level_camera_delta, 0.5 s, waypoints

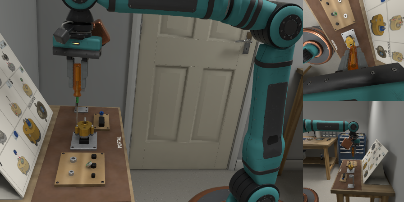R -165 255 724, 0 100 0, -100 0 -3, 19. Camera 433, 4 36 93, 99 -11 0

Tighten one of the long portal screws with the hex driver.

R501500501500356500481
